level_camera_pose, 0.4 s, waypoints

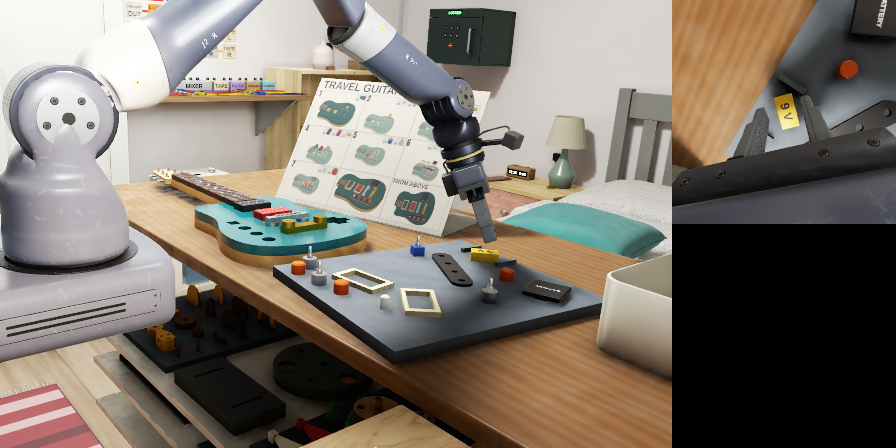R 267 285 1049, 38 92 -8, -19 -1 -98, 40. Base. Camera 354, 1 26 97, 100 -4 0
R567571512538592492481499402040 B500500500

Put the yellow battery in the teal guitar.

R567572512538592492481499402040
